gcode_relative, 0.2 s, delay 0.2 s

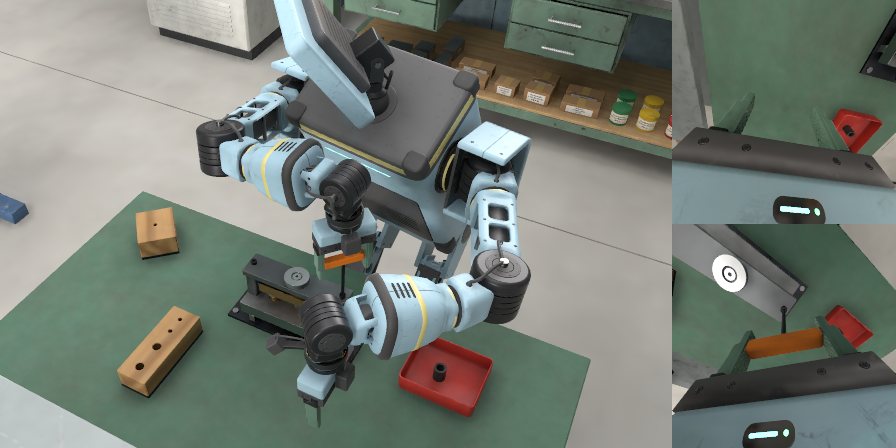R 385 123 236, 0 -1 -100, -84 54 0, 83. L 615 256 184, 0 0 -100, -99 -17 0, 78. Base. Camera 1128 655 1212, -58 -43 -69, -60 80 0

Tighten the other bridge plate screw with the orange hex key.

T1 G91 G1 X0.4 Y-0.9 Z0.8 A0.0 B-0.1 C-23.8 S73.4
